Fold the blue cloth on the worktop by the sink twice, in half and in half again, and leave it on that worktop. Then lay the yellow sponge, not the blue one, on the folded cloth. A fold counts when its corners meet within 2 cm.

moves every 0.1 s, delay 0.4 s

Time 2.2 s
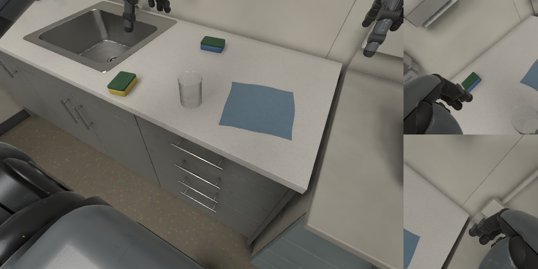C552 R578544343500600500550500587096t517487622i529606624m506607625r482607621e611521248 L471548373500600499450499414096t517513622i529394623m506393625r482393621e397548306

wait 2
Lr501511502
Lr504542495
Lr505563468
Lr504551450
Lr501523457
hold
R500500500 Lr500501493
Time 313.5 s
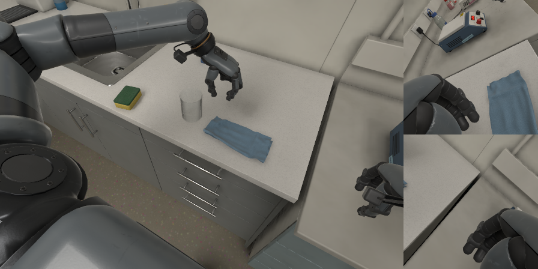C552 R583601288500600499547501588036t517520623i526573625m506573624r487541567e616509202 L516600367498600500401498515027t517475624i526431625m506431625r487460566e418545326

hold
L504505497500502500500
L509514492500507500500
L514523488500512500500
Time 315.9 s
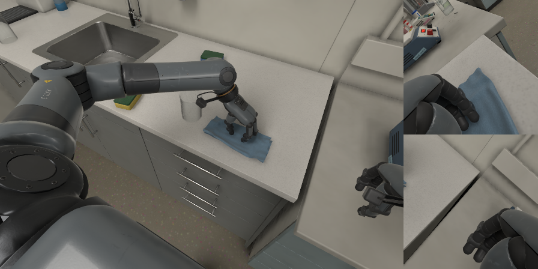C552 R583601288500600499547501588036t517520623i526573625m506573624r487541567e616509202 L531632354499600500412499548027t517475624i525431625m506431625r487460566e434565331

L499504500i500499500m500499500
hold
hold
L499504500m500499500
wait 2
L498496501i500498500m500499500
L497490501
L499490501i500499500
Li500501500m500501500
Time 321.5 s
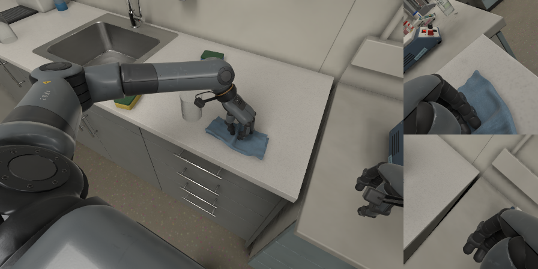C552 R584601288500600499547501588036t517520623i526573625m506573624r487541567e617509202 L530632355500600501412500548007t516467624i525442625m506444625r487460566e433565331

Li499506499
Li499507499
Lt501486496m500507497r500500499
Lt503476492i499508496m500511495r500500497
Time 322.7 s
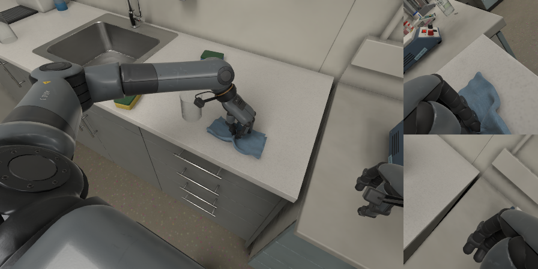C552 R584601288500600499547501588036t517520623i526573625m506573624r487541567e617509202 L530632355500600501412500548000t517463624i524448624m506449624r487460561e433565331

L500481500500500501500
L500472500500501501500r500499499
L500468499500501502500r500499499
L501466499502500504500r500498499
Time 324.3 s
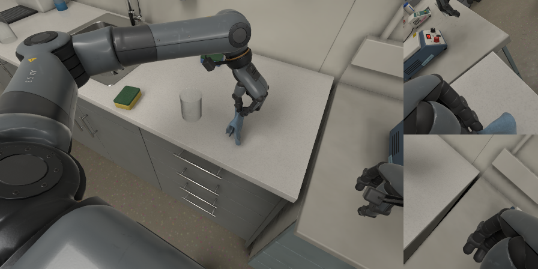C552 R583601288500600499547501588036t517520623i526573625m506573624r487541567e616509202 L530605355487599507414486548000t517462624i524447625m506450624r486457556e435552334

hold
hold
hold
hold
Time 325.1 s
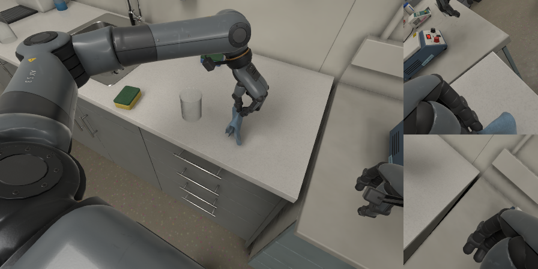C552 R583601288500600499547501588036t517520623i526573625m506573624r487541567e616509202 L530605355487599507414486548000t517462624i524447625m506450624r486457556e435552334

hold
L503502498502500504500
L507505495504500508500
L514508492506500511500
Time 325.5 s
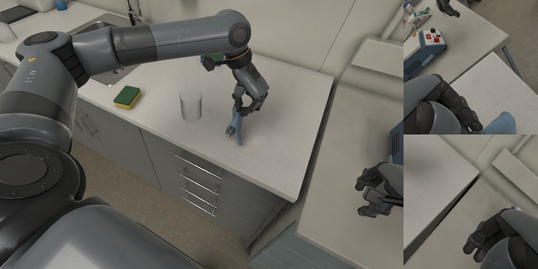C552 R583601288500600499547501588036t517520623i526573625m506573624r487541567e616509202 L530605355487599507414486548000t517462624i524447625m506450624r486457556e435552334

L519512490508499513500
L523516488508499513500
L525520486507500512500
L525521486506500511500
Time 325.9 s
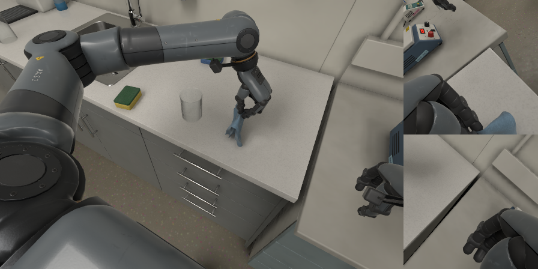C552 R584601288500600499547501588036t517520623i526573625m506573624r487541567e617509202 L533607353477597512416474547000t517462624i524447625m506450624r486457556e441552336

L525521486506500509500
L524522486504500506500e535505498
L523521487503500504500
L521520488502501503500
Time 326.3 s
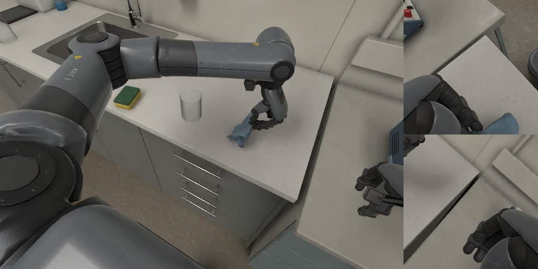C552 R583601288500600499547501588036t517520623i526573625m506573624r487541567e616509202 L543615348459588522423453543000t517462624i524447625m506450624r486457556e458555338

L519518489502501502500
L515514491501500502500
L511510494501500501500
L505506497
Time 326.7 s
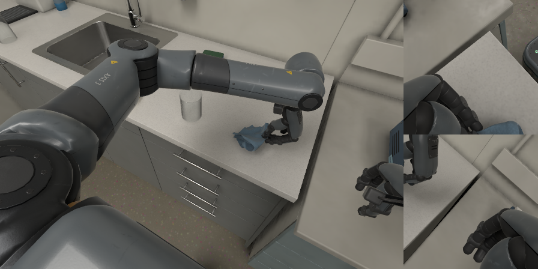C552 R583601288500600499547501588036t517520623i526573625m506573624r487541567e616509202 L553624342452583526427445541000t517462624i524447625m506450624r486457556e472558336

L501502499
hold
hold
Lm500510494
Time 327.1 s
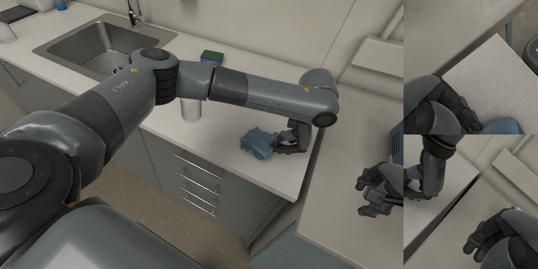C552 R583601288500600499547501588036t517520623i526573625m506573624r487541567e616509202 L558629339450582527428443540000t517462624i524447625m506450624r486457556e478560334

Lt503481492i499508496m500504496r500501502
Lt501498498i500496499m500493500r500502506
Lt500510500i501489500m500485501r500501506
Lt500513500i501487500m500485501r500501506
Lt500512501r500501505
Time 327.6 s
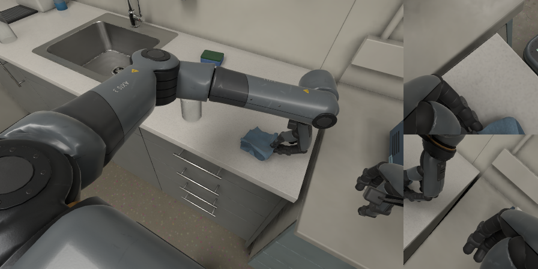C552 R583601288500600499547501588036t517520623i526573625m506573624r487541567e616509202 L558629339450582528428443540000t517462624i524447625m506450624r486457556e478560334

Lt500505500i500496500m500496500r500501504
hold
Lm500501500
hold
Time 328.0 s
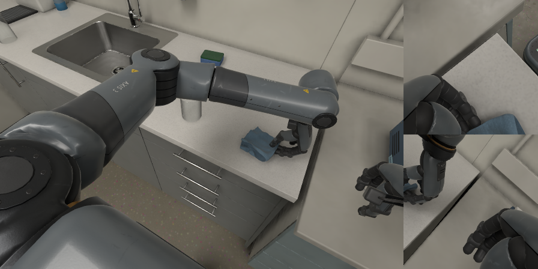C552 R583601288500600499547501588036t517520623i526573625m506573624r487541567e616509202 L558629339450582527428443540018t517470623i525436624m506435624r487459564e478560334

hold
L507489496
L512479495
L510474500498500496500
L505475508495499491500
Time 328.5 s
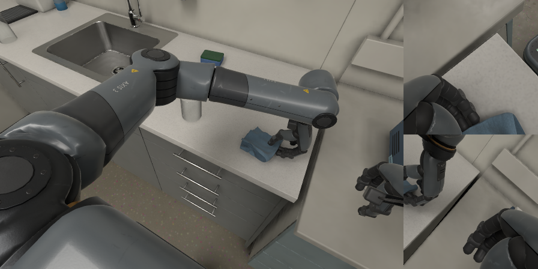C552 R583601288500600499547501588036t517520623i526573625m506573624r487541567e616509202 L558629339450582528428443540022t517473623i525434624m506434624r487460567e478560334

L499477515493499487500
L494480520492500485500
L491483524492500485500
L490487526491500485500
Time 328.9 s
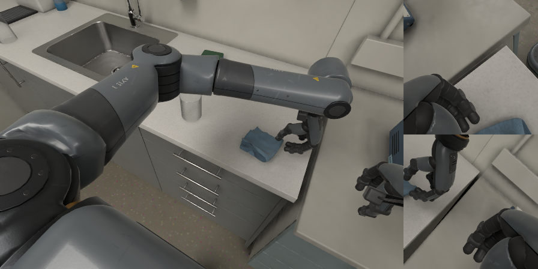C552 R583601288500600499547501588036t517520623i526573625m506573624r487541567e616509202 L562619340455586524424449541022t517473623i525434624m506434624r487460567e478557335

R501500499 L490494522491500485500
L489500519492500485500e474507500
L487503521492500485500
L484504524492501485500
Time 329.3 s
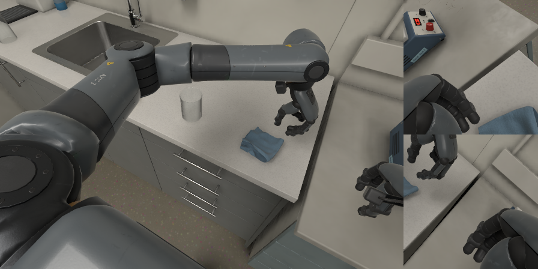C552 R584601288500600499547501588036t517520623i526573625m506573624r487541567e617509202 L560611349477596512415474546022t517473623i525434624m506434624r487460567e466558337

L483506525492501486500
L484507526491501486500
L485507525491501485500
L485507525492501485500
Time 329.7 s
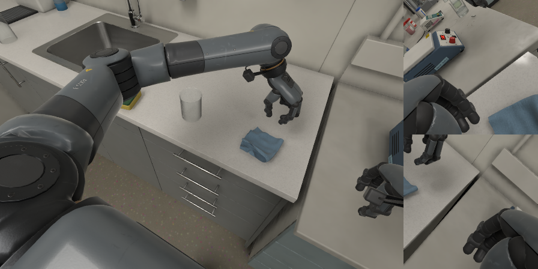C552 R584601288500600499547501588036t517520623i526573625m506573624r487541567e616509201 L555612358500600500412500548022t517473623i525434624m506434624r487460567e455563336

L484507525492501486500
L485507523492501487500
L488506520494500488500
L491504515495500491500
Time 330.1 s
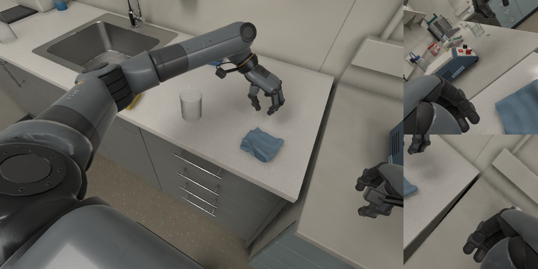C552 R584601288500600499547501588036t517520623i526573625m506573624r487541567e616509201 L549615369523596487416526548022t517473623i525434624m506434624r487460567e452569334

L495502508
L499501502500500499500
hold
L499499499500500500500
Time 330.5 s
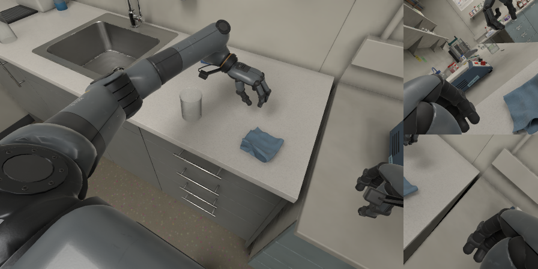C552 R584601288500600499547501588036t517520623i526573625m506573624r487541567e616509201 L544617377540589477423546544022t517473623i525434624m506434624r487460567e457573333

Lt500499500i500502500m500502500
L501500498500497502500t500497500i500504500m500503500
L502500495501493505500
L501500492502489507500t500501500i500499500m500499500
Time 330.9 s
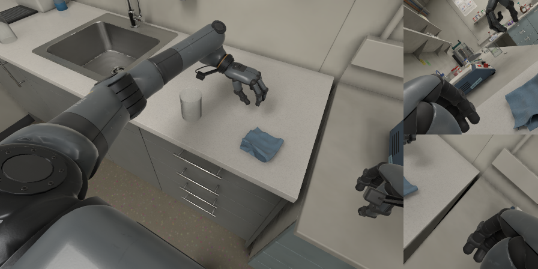C552 R584601288500600499547501588036t517520623i526573625m506573624r487541567e616509202 L544618378541588476424547544022t517473623i525434624m506434624r487460567e457573333

L501500490502487507500t500495499i500502499m500503499r500500499e468496497
L501501489501486508500t500500501i500501500m500501500r500499500
L501501490501486508500t500498500m500501500r500500499
L503500490502486508500t501489497i500506499m500505498r500500498
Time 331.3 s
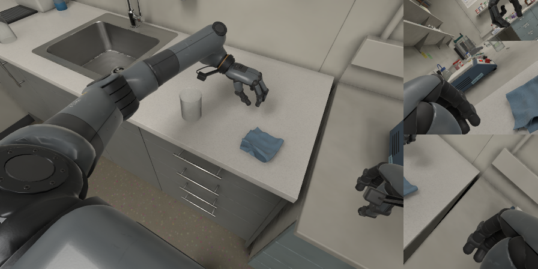C552 R584601288500600499547501588036t517520623i526573625m506573624r487541567e616509201 L544618376537591482417541537017t517471623i525437624m506437624r487460567e450573332

L503500490502486508500t500498500i500501500m500501500r500501500
L502500490502486508500t501493498i500502499m500503499r500500499
L502501491502486508500t499506502i500496501m500497502r500500502
L502501492501486507500
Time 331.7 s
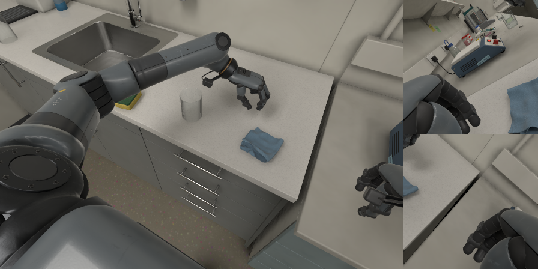C552 R584601288500600499547501588036t517520623i526573625m506573624r487541567e616509201 L544618372528596491406529519011t517467623i525439624m506439623r487460566e439570331

L502502492501486507500
L503505490501486508500
L503508488500485508500e502498501
L502510488499486506500
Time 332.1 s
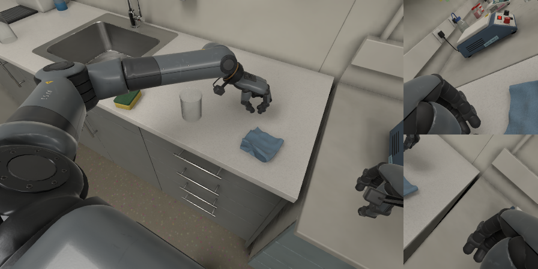C552 R584601288500600499547501588036t517520623i526573625m506573624r487541567e616509202 L545619369517599498401517498012t517467623i525438624m506439624r487460567e434564332

L502511489499488505500
L501511492499491505500
L501508494499493504500
L501505497
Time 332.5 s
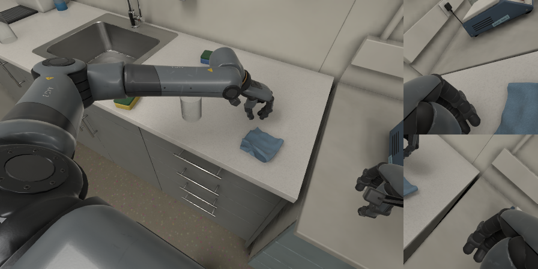C552 R584601288500600499547501588036t517520623i526573625m506573624r487541567e616509202 L546622364505600501403506477015t516469624i525437625m506438625r487460567e434564332

L501502499500499500500
hold
hold
hold
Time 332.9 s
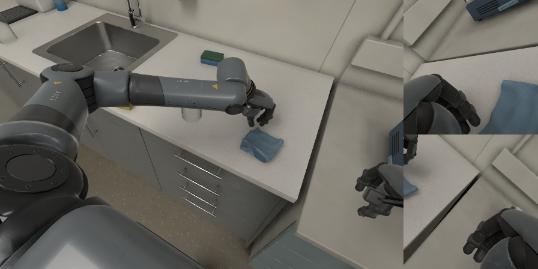C552 R584601288500600499547501588036t517520623i526573625m506573624r487541567e616509202 L546626361500600500406500467015t516469624i525437625m506438625r487460567e436567331

hold
L500502500
L500505499
L500508499
L500509499
L499508499
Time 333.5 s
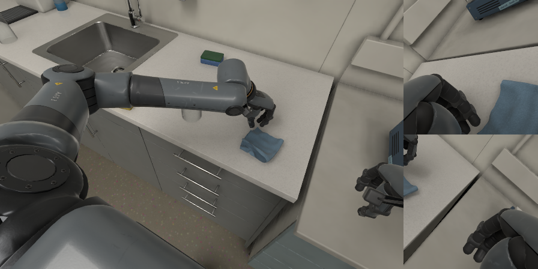C552 R584601288500600499547501588036t517520623i526573625m506573624r487541567e616509202 L546626361500600500406500467015t516469624i525437625m506438625r487460567e436567331

L499506500
hold
hold
hold
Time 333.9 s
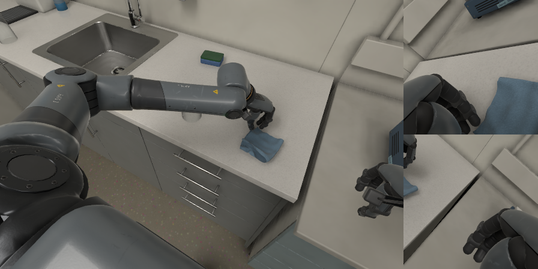C552 R584601288500600499547501588036t517520623i526573625m506573624r487541567e616509202 L546630361500600500406500467015t516469624i525437625m506438625r487460567e437569331

hold
L500500500
L501502500
L501505500
L500505500
L500503500
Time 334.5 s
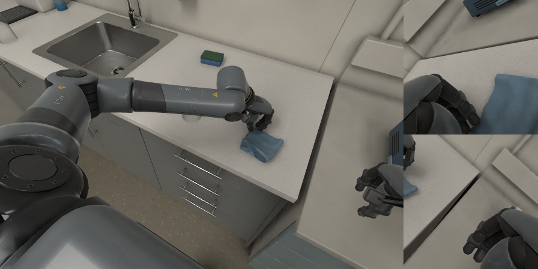C552 R584601288500600499547501588036t517520623i526573625m506573624r487541567e616509202 L546631361500600500406500467015t516469624i525437625m506438625r487460567e437569331

L500502500
L500503499
hold
L500503500t501500500
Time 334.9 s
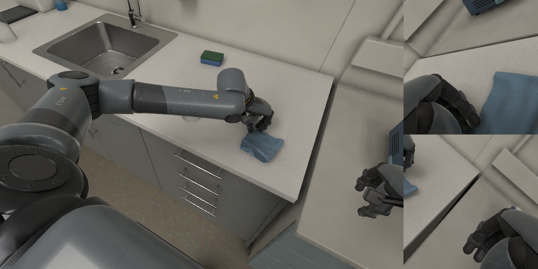C552 R584601288500600499547501588036t517520623i526573625m506573624r487541567e616509202 L546632361500600500406500467015t516469624i525437625m506438625r487460567e437570331

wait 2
Li500505500m500506500
Li499509498m500509497
Li499510497m500509497
Li499510496m500506497
hold
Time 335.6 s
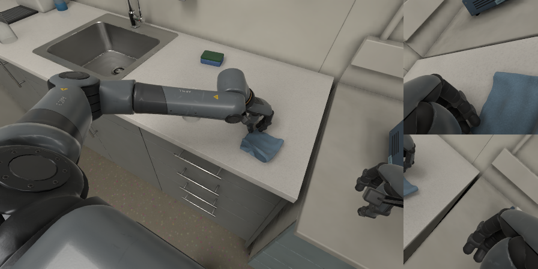C552 R584601288500600499547501588036t517520623i526573625m506573624r487541567e617509202 L546632361500600500406500467015t516469624i525438624m506438625r487460567e437570331

hold
Li500501500
hold
hold
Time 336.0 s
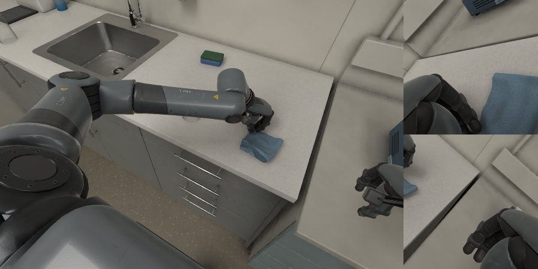C552 R584601288500600499547501588036t517520623i526573625m506573624r487541567e617509202 L546633361500600500406500467003t517469623i524450621m506448622r487460567e437570331

L499500500
L499497500
L500493500
L500489500
L500489500
L500491500
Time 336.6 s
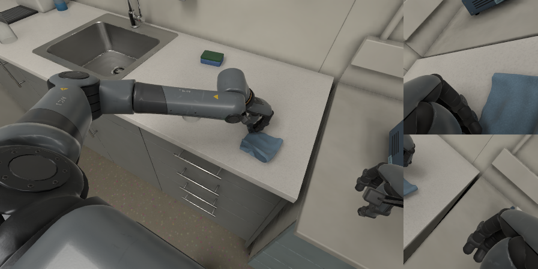C552 R584601288500600499547501588036t517520623i526573625m506573624r487541567e616509202 L546632361500600500406500467002t517469624i524452621m506449621r487460567e437570331

L500495500
L500498500
hold
L500497501t500501500i501485504m500488503
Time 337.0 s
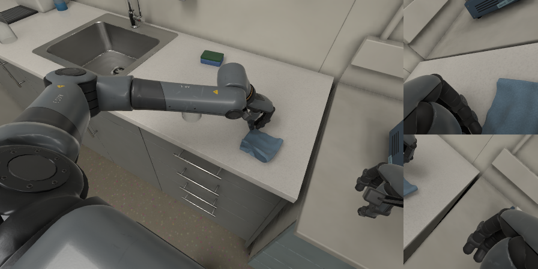C552 R584601288500600499547501588036t517520623i526573625m506573624r487541567e616509202 L546628361500600500406500467002t517469624i524452621m506449621r487460567e437568331

L499489505t500506500i502480504m500483503
L499484508500502499500t500512500i502478503m500480502
L499488507500508496500t500516500i502483501m500483501
L498495506499513493500i501487500m500487500
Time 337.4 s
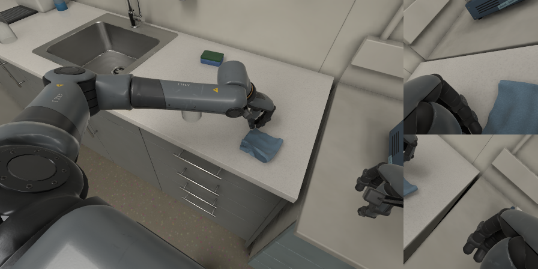C552 R584601288500600499547501588036t517520623i526573625m506573624r487541567e616509202 L546627361500600500406500467005t517469624i524449622m506446622r487460567e436568331

L496498508499515491500m500493500
L496498510499515491500
L497498511499515491500
L498497511499515491500
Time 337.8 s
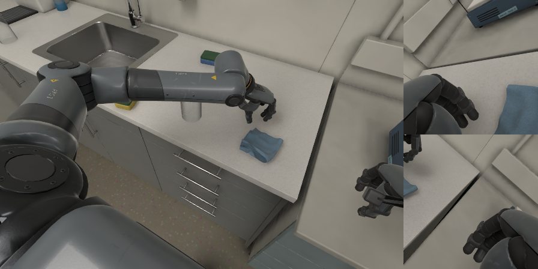C552 R584601288500600499547501588036t517520623i526573625m506573624r487541567e616509202 L546622364506600499403505478044t517484624i526424625m506423625r487460567e435564332

L498497510499515491500
L498497510499516491500
L497498511499516492500
L497498511499515492500
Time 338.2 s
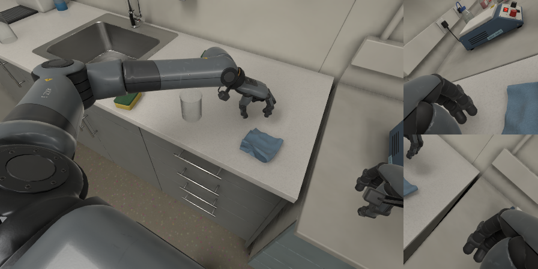C552 R584601288500600499547501588036t517520623i526573625m506573624r487541567e617509202 L545621369519598495402519500050t517486624i527420625m506420624r487460567e435565332

L498497511499515491500
L498497510500515491500
L498498510500514492500
L498499509499512494500
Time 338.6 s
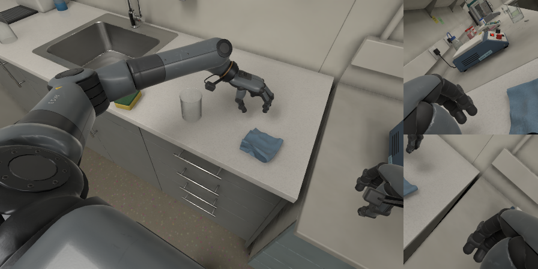C552 R584601288500600499547501588036t517520623i526573625m506573624r487541567e617509202 L544620373530594487408533522050t517487624i527420625m506420624r487460567e441570332

L499498507500509495500
L499498504500506496500
hold
L500500501500501500500
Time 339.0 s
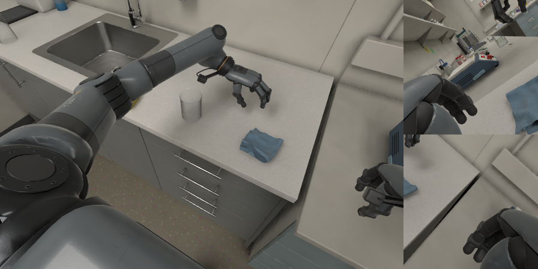C552 R584601288500600499547501588036t517520623i526573625m506573624r487541567e616509202 L544618377539590479420544540050t517487624i527420625m506420624r487460567e453572333

L500500500
hold
L500501499500498501500
L502502495501495502500
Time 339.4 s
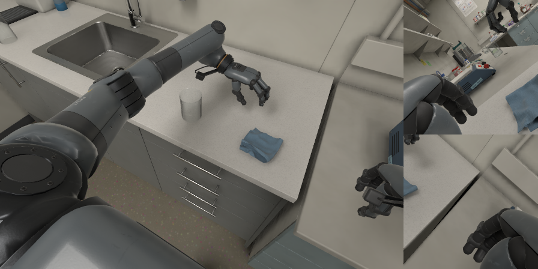C552 R584601288500600499547501588036t517520623i526573625m506573624r487541567e617509202 L544618378541588476424547544050t517487624i527420625m506420624r487460567e457572333

L503502490501491503500e474503498
L505502486501487504500
L506503482502485505500
L507504481502485505500
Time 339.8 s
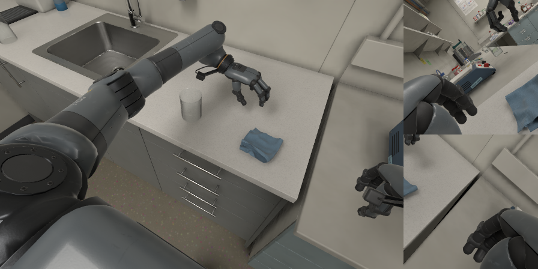C552 R584601288500600499547501588036t517520623i526573625m506573624r487541567e616509202 L544618377540589478422546542050t517487624i527420625m506420624r487460567e454573333

L508504482502485505500
L508504483502484505500
L507504484501485504500e484482501
L506506485500489503500e492486502
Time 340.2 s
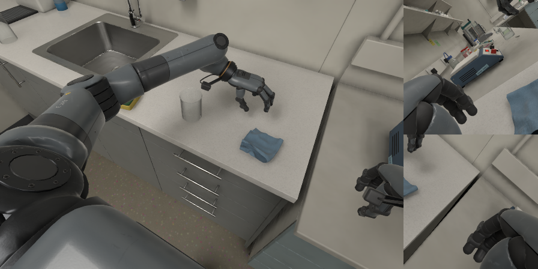C552 R584601288500600499547501588036t517520623i526573625m506573624r487541567e617509202 L547620371536592489411538525050t517487624i527420625m506420624r487460567e440572331

L505509486500493502500
L504512488
L503512492
L501507496
